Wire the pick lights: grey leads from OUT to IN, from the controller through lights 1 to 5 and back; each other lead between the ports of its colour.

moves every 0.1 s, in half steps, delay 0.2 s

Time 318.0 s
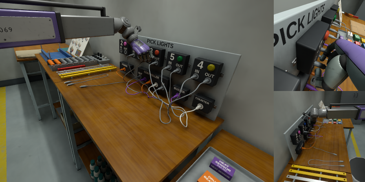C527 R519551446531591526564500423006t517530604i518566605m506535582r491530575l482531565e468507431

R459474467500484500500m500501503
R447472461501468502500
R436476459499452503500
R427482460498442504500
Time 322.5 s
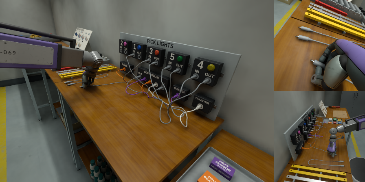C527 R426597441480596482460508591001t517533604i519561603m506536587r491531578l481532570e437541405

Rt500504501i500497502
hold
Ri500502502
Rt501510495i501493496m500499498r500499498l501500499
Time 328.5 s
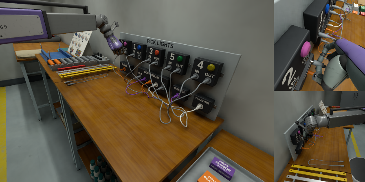C527 R478553489522587545559524423000t518537604i523558604m507532570r492529564l483531556e438505462

R507496503
R504496502
R503492501t503514490i499488492
R504490502t504517488i500485490
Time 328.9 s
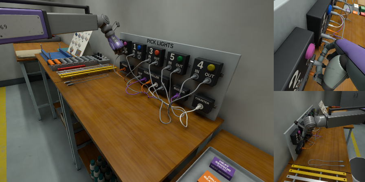C527 R479553490522587545559524423000t517537604i523557604m507532570r492529564l483531556e440505463

Rt505519485i501483487
Rt505521483i503482486
R503496498t506524481i505480484
Rt505525479i505479482
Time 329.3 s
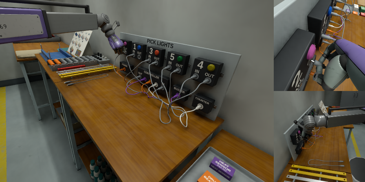C527 R479552490522587545559524423000t517537604i519557603m507532570r492529564l483531556e440504464

hold
hold
hold
hold
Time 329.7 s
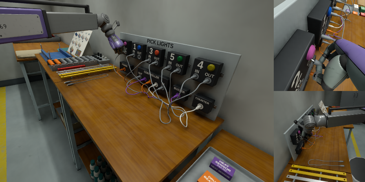C527 R479552490522587545559524423000t518538604i519557603m507532570r492529564l483531556e440504464

hold
R504496499
R506494501
R509494503
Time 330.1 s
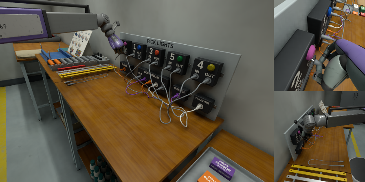C527 R480552490522587545559524423000t518538604i519557603m507532570r492529564l483531556e440504464

R512498507
R517500510
R519500511
R519500511
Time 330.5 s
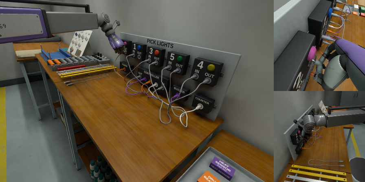C527 R480551491523587545559524423000t517538604i519558603m507532570r492529564l483531556e441504464

hold
R509500506i506477480
hold
hold
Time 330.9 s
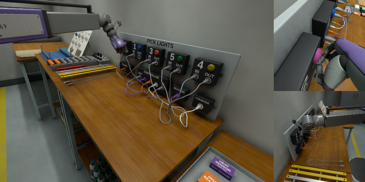C527 R482551492523587545559524423000t516538604i519558604m507532570r492529564l483531556e442504466

hold
R496500493
R480502482
R459506465497498499500
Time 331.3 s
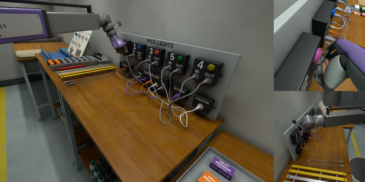C527 R482551492523586545559524423000t517538605i519558603m507532570r492529564l483531556e442504465

R441508448496498498500t504524478i505481484
R430520436494498494500t503521482i504484488m500500499r499500498l500500499
R424534431490500492500t502517486i503488492m500499498r500499497l500500498
R425548432489500491500t501513490i502491495m500500499r500499498l500500499
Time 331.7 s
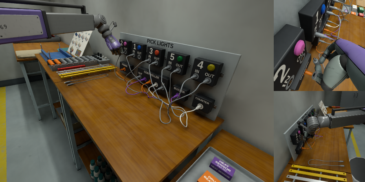C527 R472554483524587543560522423000t520537605i519557603m507532570r492529563l483531556e432506457

R428554433488498489500t501515488i502489493r500500499l501500501
R431560433488498489500t502518486i503486491m500501501
R429562434488498489500t502519485i503482486r499501501l501500502
R433562437489500491500t502521483i503480483
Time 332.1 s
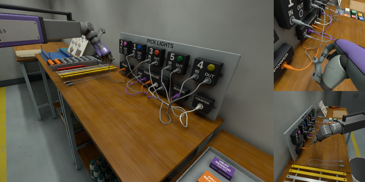C527 R458564470530588537563511423000t520538604i521558604m507532569r492528562l483531555e417518447

R435560440490498492500t502523481i505479481
R444556449491498494500t503524480i506478480
R454548456494500494500t503526478i506476478r500500499
R467538469
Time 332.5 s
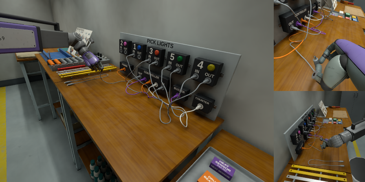C527 R446577459535588532564502423000t520539604i519558604m507532569r492529564l483531556e403530438

R475528478
R487514487
Rt503522482i506478481
Rt502518486i505481485m500499499r500499498l501500499
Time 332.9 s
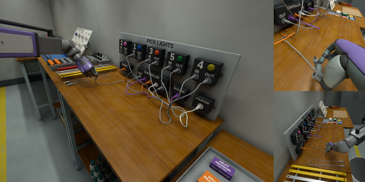C527 R441583454537588530564500423000t520539604i519558604m507532569r492529564l483531556e398535434

Rt501514490i504485489
Rt500512491i503487490r500500498
R505506504r500500499l500500501
R514522517m500501501
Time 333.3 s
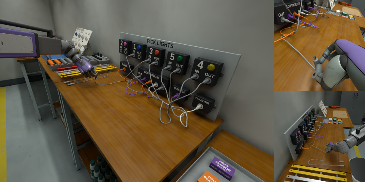C527 R441583454536588530564500423000t519539604i519558604m507532568r492528562l483531555e398535434

R522536529
R526542535
R527540537t501512493i502490493r499501500l501500502
R527534537t501515491i502488491
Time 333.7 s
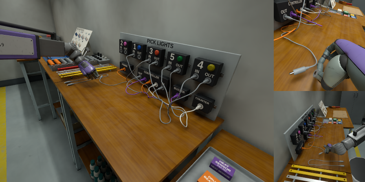C527 R444589459536588530563500423000t519543601i520552600m507532569r492528562l482531555e401540439

R525524534t502517489i503486490
R526520531t503519486i504483487
R522514526t504522481i505481482
R513508515t504521482i505482483r500500499l501500500
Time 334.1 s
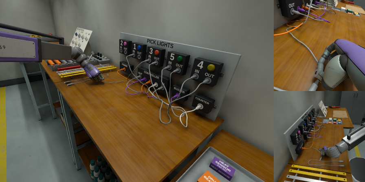C527 R449594466536588530563500423000t518544602i520552601m507532569r492529563l483531556e406546446

Rt503518486i504485486m500499498r500499497l501500498
Rt502513490i503489490l501500497
R501496497t502509492i503492492l500500498
R501484497500498500500t501505495i502497495m500500502r500500502l500500502
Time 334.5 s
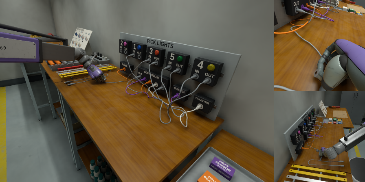C527 R451596468536588530563500423000t518544602i520552601m507532568r492528562l483531555e408547449

R499468498500494500500t500495501i500507501m500501507r499501509l500500509
R498464497500480500500t499486502i499516504m500503513r499503511l500501514
R498472497501464502500t498483505i496517505r499502512l500501512
R499480496501450502500t499487504i497511503m499503509l500501505
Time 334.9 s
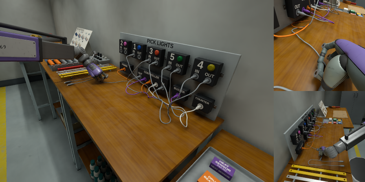C527 R451592469534588532567500426000t518539602i522558602m507532574r492529569l482530561e407543447

R499482496499442503500t500495501i498503501m499503508r500501504l500501502
R498484497499436503500i499499500r500501502l500501502
R498486497501436504500t500501499i499498500r500501502l500501504
R495486496502436503500
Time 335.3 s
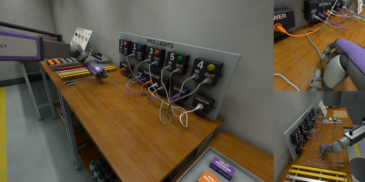C527 R450588469519589541589501455010t517527605i519569605m506536586r491531577l482532567e408539433

R495486496501436502500t500502500
R495486496499436503500
R495488496499436503500
R493488497499440503500
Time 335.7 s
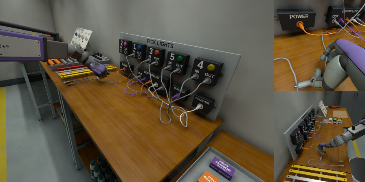C527 R448586469499589545600503496008t517529604i518567605m506536587r491531579l482532570e413537420

R492490498499446503500
R492492498499454503500
R491492497500462500500
R482492495500474500500
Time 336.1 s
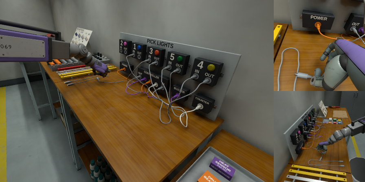C527 R446585468482590540595505532008t517529604i518567605m506536587r491531579l482532570e420534413

R475492495
R478494496
hold
hold
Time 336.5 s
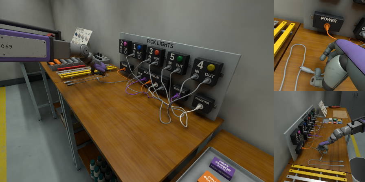C527 R442584468477590538590505542008t517529604i518567605m506536587r491531579l482532570e420533411

hold
hold
R495512511i499501501
R488526522t500503500i500498500
R487540531497498499500i500497500
